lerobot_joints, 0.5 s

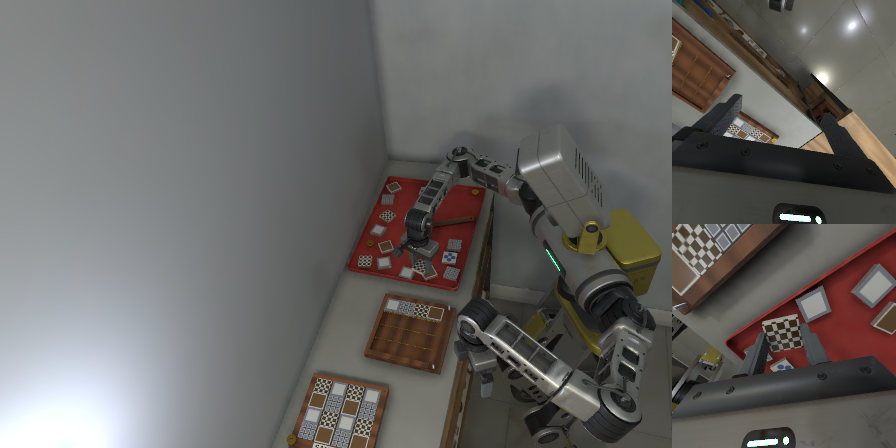R joints 71 67 -75 116 -98 91 10, 385 -288 74, -1 0 -100, 62 -79 0, 44. L joints 120 50 -92 103 -67 105 -125, 402 221 298, 0 0 -100, 0 100 0, 110. Torso joints 407. Base. Camera 649 830 1466, -2 -71 -71, -97 19 -16
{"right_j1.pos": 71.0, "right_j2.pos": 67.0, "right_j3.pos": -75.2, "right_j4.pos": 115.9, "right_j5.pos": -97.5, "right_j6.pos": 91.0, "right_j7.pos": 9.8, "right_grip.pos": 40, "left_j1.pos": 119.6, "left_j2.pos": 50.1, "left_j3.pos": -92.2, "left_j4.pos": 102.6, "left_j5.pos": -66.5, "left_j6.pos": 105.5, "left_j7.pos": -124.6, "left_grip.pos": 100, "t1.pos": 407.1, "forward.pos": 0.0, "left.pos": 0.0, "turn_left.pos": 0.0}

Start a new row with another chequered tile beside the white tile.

{"right_j1.pos": 74.3, "right_j2.pos": 42.4, "right_j3.pos": -76.9, "right_j4.pos": 94.6, "right_j5.pos": -100.9, "right_j6.pos": 93.4, "right_j7.pos": -1.2, "right_grip.pos": 32, "left_j1.pos": 119.6, "left_j2.pos": 50.1, "left_j3.pos": -92.2, "left_j4.pos": 102.6, "left_j5.pos": -66.5, "left_j6.pos": 105.5, "left_j7.pos": -124.6, "left_grip.pos": 100, "t1.pos": 407.1, "forward.pos": -0.3, "left.pos": 0.0, "turn_left.pos": 0.0}
